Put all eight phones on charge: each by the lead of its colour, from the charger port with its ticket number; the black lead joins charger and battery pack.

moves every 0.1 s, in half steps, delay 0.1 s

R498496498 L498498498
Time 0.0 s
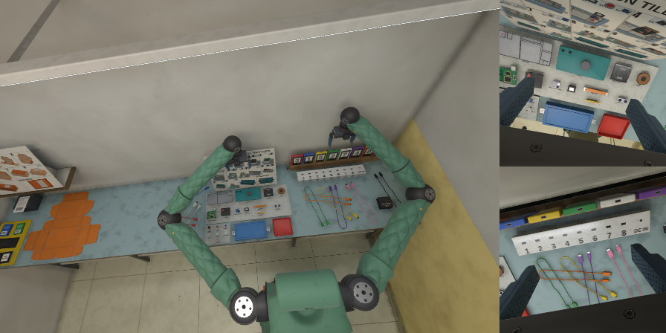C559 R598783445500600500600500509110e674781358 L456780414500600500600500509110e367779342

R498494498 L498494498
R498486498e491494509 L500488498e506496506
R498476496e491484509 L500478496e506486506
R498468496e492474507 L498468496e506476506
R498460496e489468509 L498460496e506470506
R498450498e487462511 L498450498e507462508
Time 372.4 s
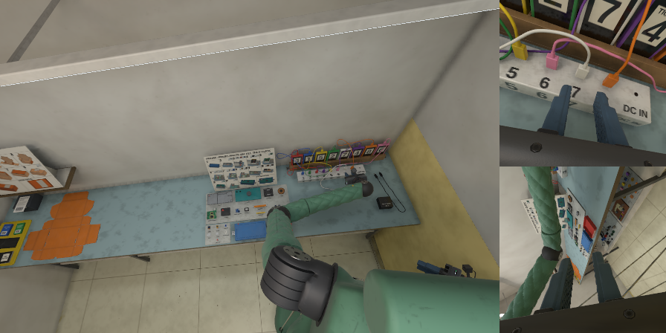C559 R646785285429543555526590464024e617799155 L620838425494565575598489517028e505788340

L514490462453456443494e524532451
L514490462453456443500e526532447
L514492462455456445500e525530443
L516494462455456445500e525530437
L516494462453456443500e526530432
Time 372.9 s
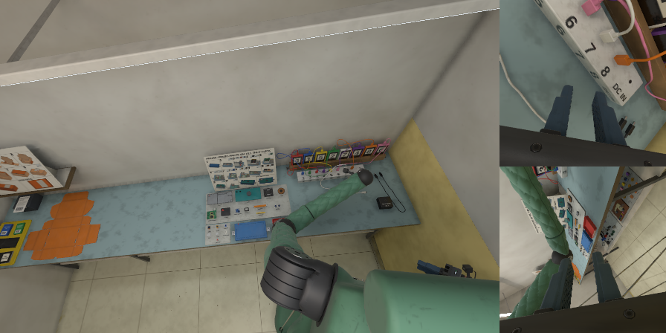C559 R646785285428543555526590464024e617799155 L624836415509589545571463559025e510797326

L514496462455458443500
L514500462455458445500
L514506462453456445503
L514510464455458445500e534524415
L512520466462462450500e529520420
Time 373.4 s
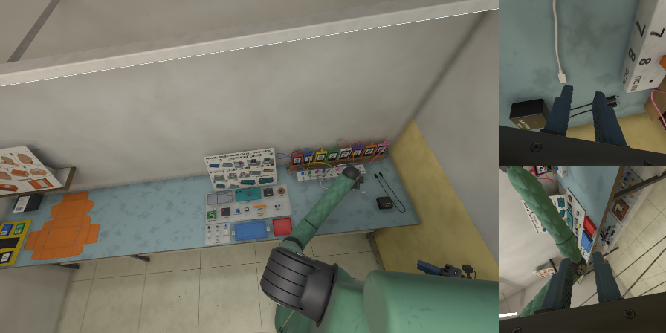C559 R646785285429543555526590464024e617799155 L628836404549586514515476596025e517805304

L509526475469470461495
L506530483481482476500
L503526492493492491500
L500514498
hold
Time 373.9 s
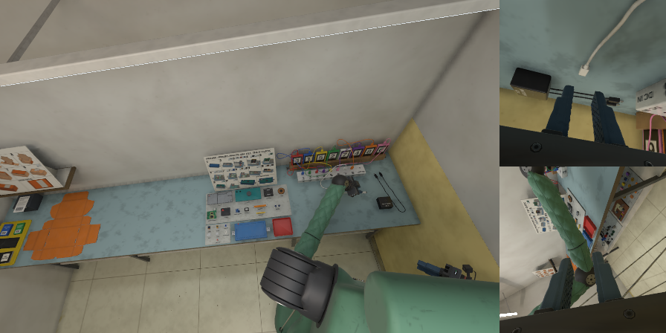C559 R646785285429543555526590464024e617799156 L631843398570571508488500599023e523808289

hold
hold
hold
L498498498
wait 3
L508500501
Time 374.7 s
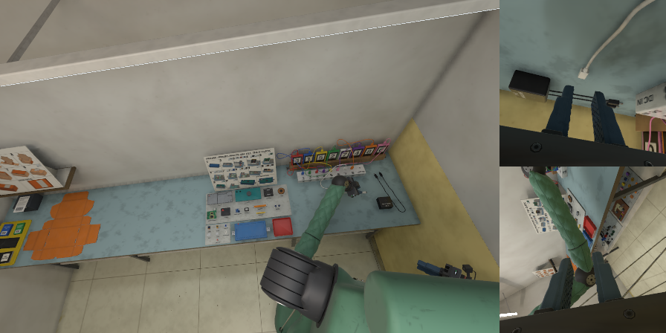C559 R646785285429543555526590464024e617799156 L631844398570571509488500599023e523808289

L520506502500504498500
L532518502500508498500
L541528503500512500500
L534532502
L522530501500504500500
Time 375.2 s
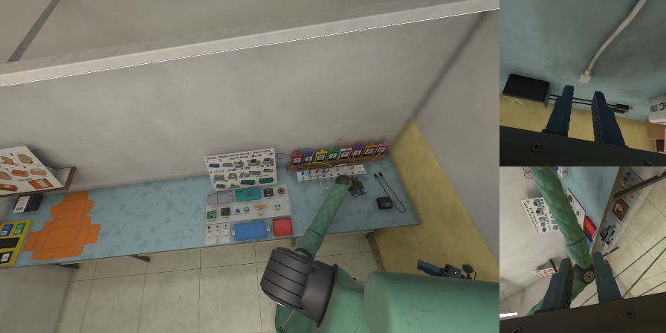C559 R646785285429543555526590464024e617799156 L639849399571571504494500600023e527807293

L508524499
L502512500
L500506498
hold
hold
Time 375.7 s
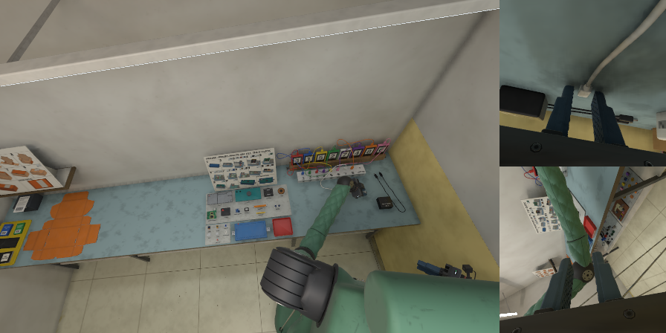C559 R646785285429543555526590464024e617799156 L642855399571571503495500600023e530806295

L498496500500500500477
hold
hold
hold
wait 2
L496486500
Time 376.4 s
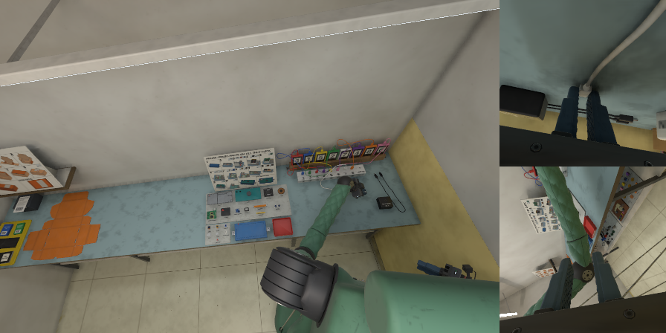C559 R646785285429543555526590464024e617799156 L642855399570571503495500600011e530806295

L496470500
L497446504504502502500
L493426509509508509500e489494527
L488416516519520522500e481488559
L485414522530534535500
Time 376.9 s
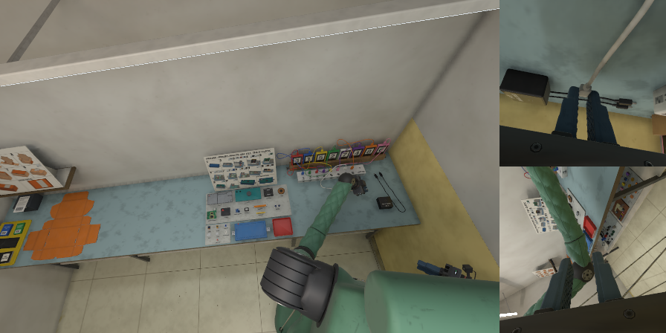C559 R646785285428543555526590464024e617799156 L641847400570572504496498600011e528806297

L480420531538542544500
L477424539542546547500
L471434546542546549500
L466442550544544549500
L463446557544546549500e471444606
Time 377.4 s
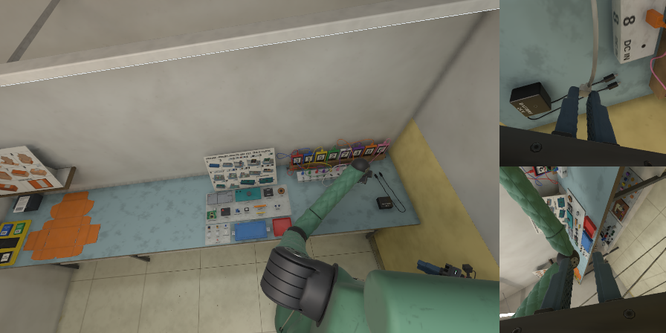C559 R646785285429543555526590464024e617799156 L636825409538591513540471587011e521798321

L461452561544546549500e470440602
L460458565544546549500e471442592
L460462565542544549500e470444582
L460462569542544549500e469442576
L462464571542544547500e468442568
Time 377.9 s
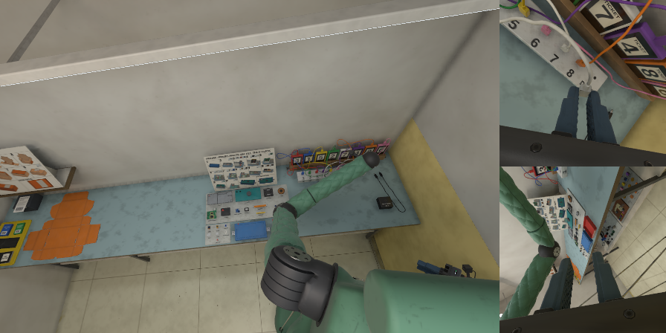C559 R646785285429543555526590464024e617799155 L626813427506590543584472546011e511783347

L463470581540542544500e470444564
L468478588535536536500e476448555
L479498589523524523500e495460539
L489518574511510511500e515478522
L495528545
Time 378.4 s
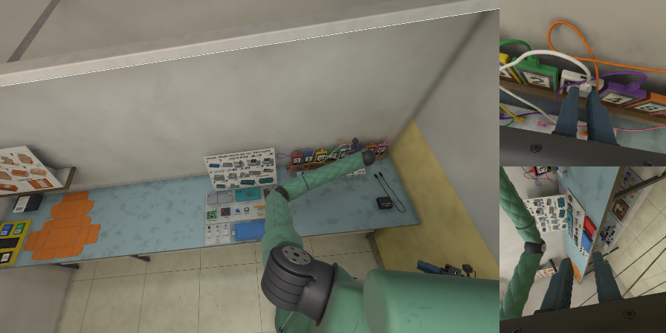C559 R646785285429543555526590464024e617799155 L618807449496571570600498509011e504770362

L498524520
L498510504
hold
hold
hold
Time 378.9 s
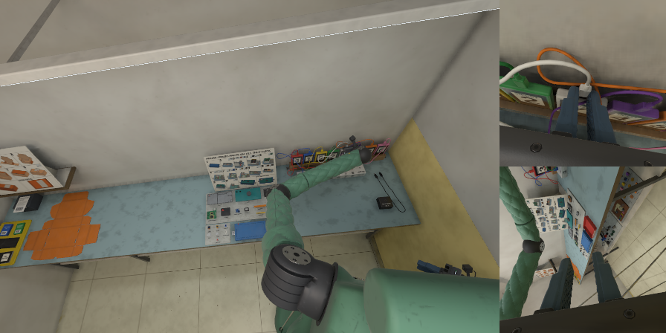C559 R646785285429543555526590464024e617799155 L617813456495570571600499508011e505769363

L500498498500502500500
hold
L500498498
L504500498500502502500
L504502500
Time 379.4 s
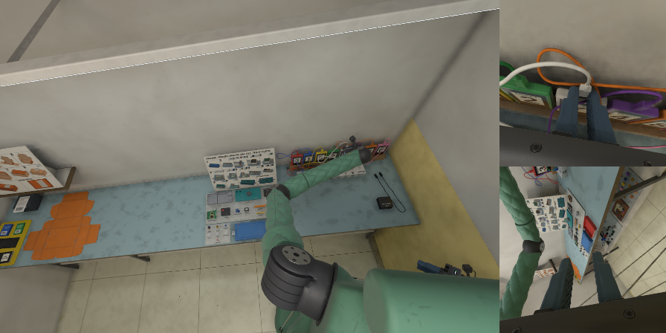C559 R646785285429543555526590464024e617799155 L617813456496570571600499507011e505769363

L502502500500502502500
L500506498
L498508498
L498510498
L498512500
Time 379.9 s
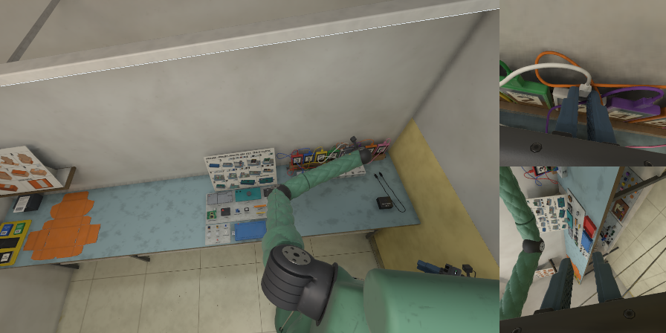C559 R646785285429543555526590464024e617799155 L618814456496570571600501505011e506769362

L498516500
L498518500
L498518500
hold
L498508498
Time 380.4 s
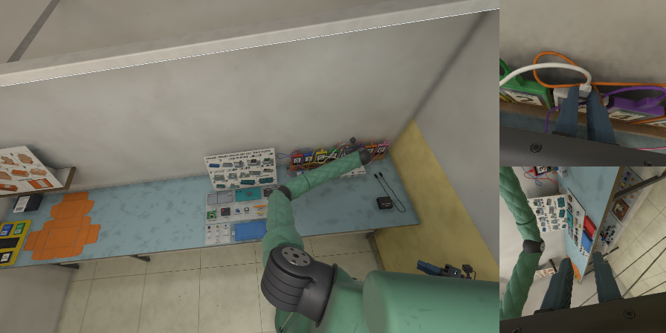C559 R646785285429543555526590464024e617799156 L618816456495569572600501506011e507770362

L498502496
L498498496
hold
hold
hold
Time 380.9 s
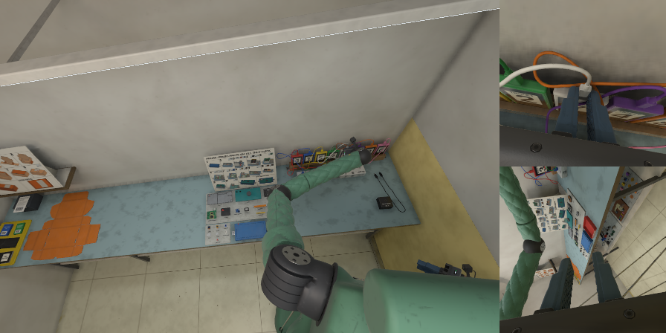C559 R646785285429543555526590464024e617799156 L618816456496570571600501505011e507770362

L498498498500500500514
L498498498500500500513
hold
hold
hold
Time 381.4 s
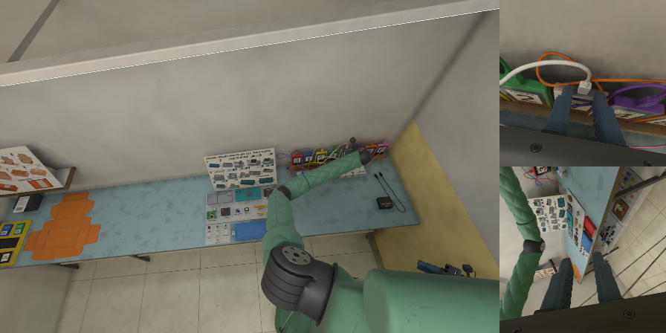C559 R646785285429543555526590464024e617799155 L618816456496570571600501505024e506770362

hold
L499488488
L501480474e500496502
L502474451498504504500e492498499
L505472429497510510500e488502497
L512486420495526527500e493494507
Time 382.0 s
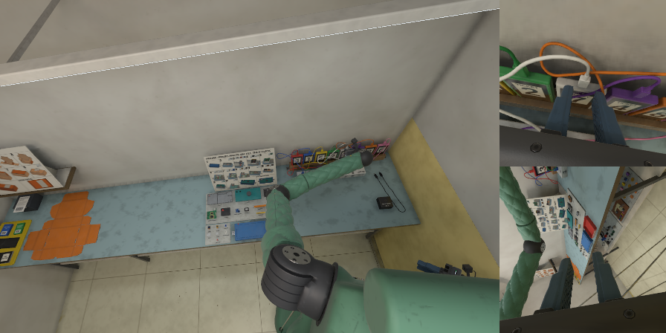C559 R646785285429543555526590464024e617799155 L618813450496570571600502504024e504770362

L521498425493544543500
L533508442490552554500
L543514456489556558500
L550516466489558560500
L549514470489558560500e559454535
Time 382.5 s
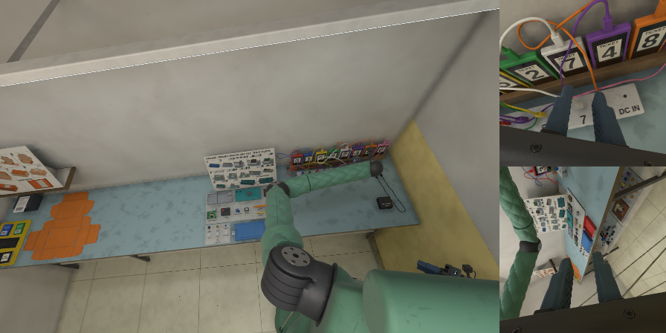C559 R646785285429543555526590464024e617799155 L626813433495573568586539465024e506765366

L549514472489558558500e564454532
L551512474487558558503e572456526
L551516474487558560500e577460521
L552514478489558558496e581460516
L552518480489558558500e584462510
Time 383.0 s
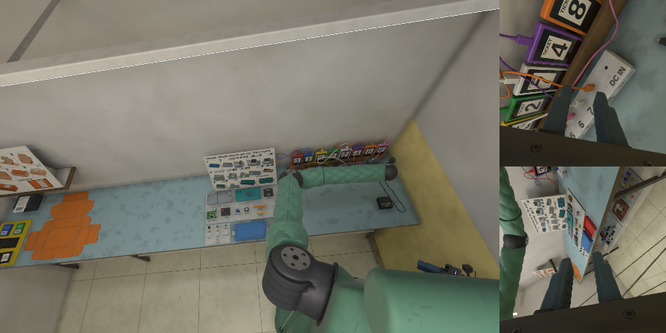C559 R646785285429543555526590464024e617799155 L639817427490575565532564430027e523753374

L552516480489556558500
L552520478489558558500
L548522480489558556500
L546526480489558558500
L544528483489556558500
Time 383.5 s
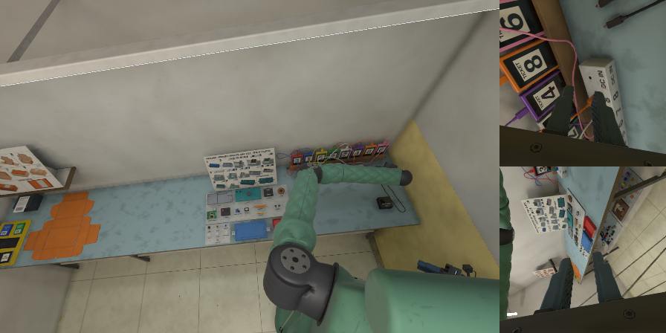C559 R646785285428543555526590464024e617799155 L653824421484574565456553428023e544744375

L544538483489558558500
L538544483488554554500
L530552484491542541500e578504458
L523554489495530529500
L511546495498518516500
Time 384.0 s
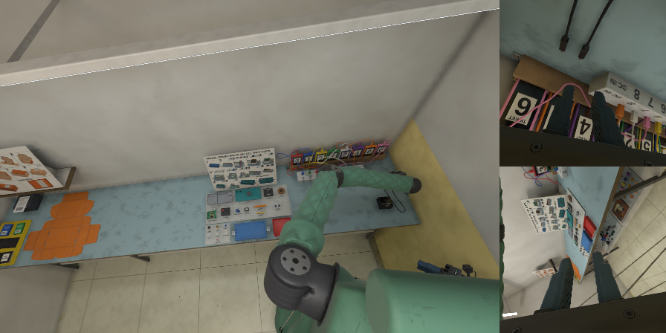C559 R646785285428543555526590464024e617799155 L666836417479571567407507463023e564741368

L503532496
L498516498
hold
hold
hold
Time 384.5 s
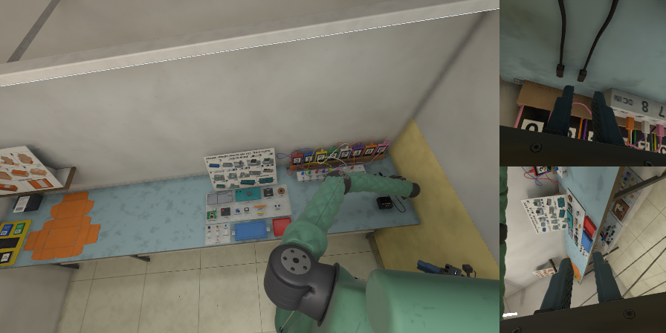C559 R646785285429543555526590464024e617799155 L668844416479570568404500470023e570744363

L497500506
L494504519
L490512531498502500500
L487522540
L486528534
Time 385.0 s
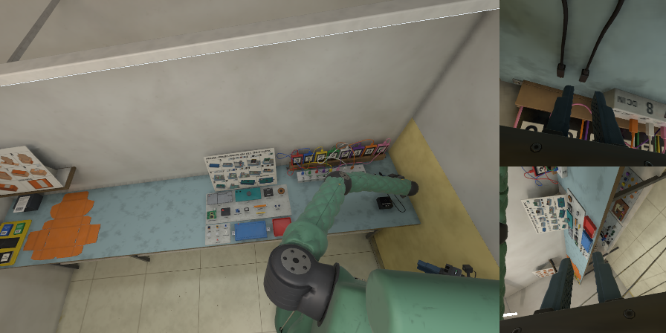C559 R646785285429543555526590464024e617799155 L667846420479571568404500471023e570744362

L490526519
L495520509
L498512502
L496504500
hold
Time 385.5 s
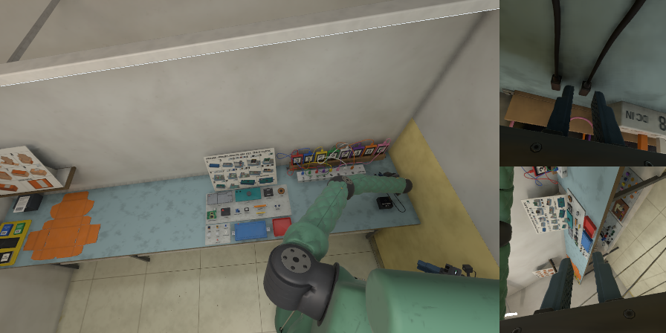C559 R646785285429543555526590464024e617799155 L666853426479571567404499471023e573748358

hold
L498496498500502500487
hold
hold
hold
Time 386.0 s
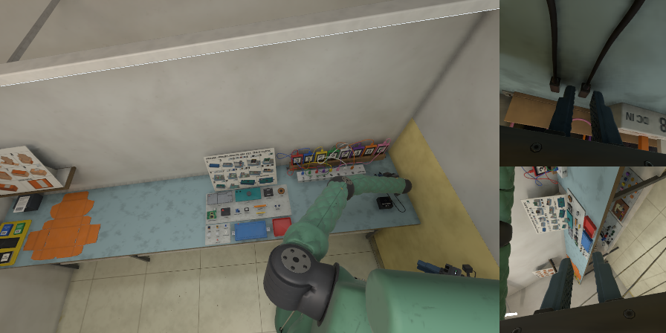C559 R646785285429543555526590464024e617799155 L666854426480571568404499472010e573748358

hold
L496500500
L496504500500500498496
L496504498500500498509
L496504498500500500490
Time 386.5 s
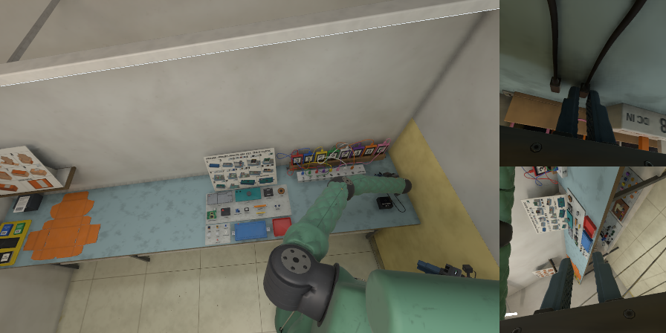C559 R646785285429543555526590464024e617799155 L666854426480571568404500472010e573748358

hold
hold
hold
hold
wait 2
L498486496
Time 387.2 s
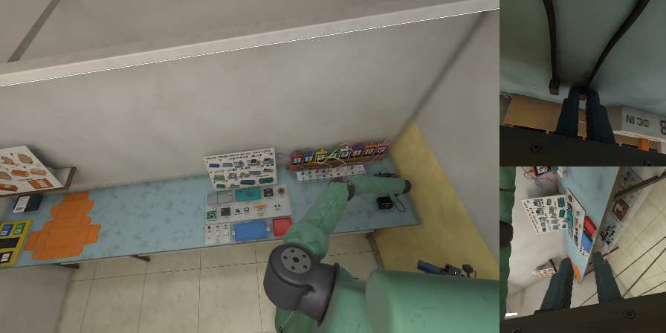C559 R646785285429543555526590464024e617799155 L666855426480571568404500472010e574748357

L495470495498498498500
L492446487495494493500e476474535
L487432475490488485500
L483432460476476469500
L477440446466464454500
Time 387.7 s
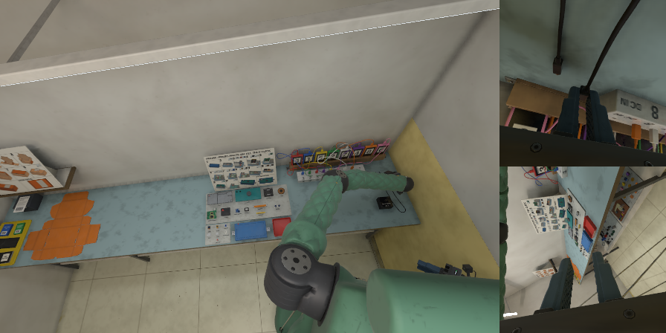C559 R646785285428543555526590464024e617799155 L665845423481574564405504468010e566743366

L474452439461458446500
L474462433459454443500e388530524
L473472431457456441500e386544508
L473480429457456441500e382556492
L473484427459454441500
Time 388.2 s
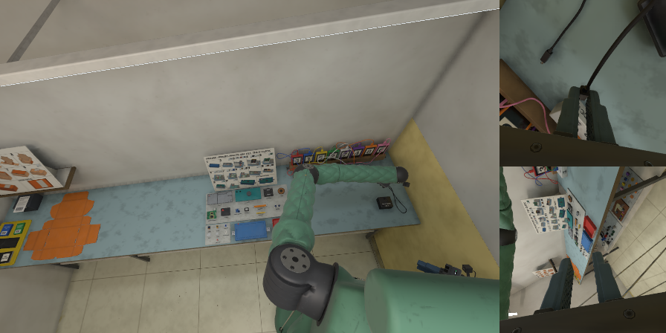C559 R646785285429543555526590464024e617799155 L659834409502594535429526434010e534748376

L473488425459456443500
L473492425459456441500
L475498426459454441500
L484518435461458442500
L495538446463460446500
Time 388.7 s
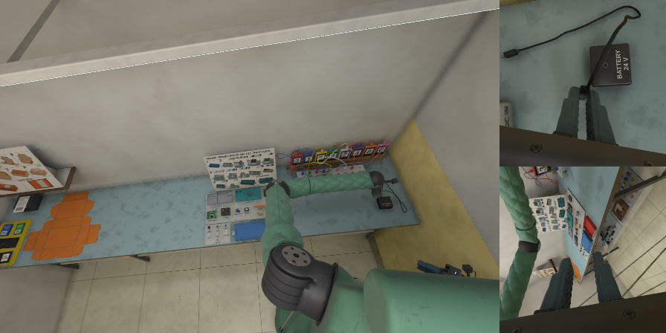C559 R646785285429543555526590464024e617799155 L652831387548587507482518403010e502767364

L531540472473472463500
L559534491485484480500
L561518501495494491500
L538508501
L518498500
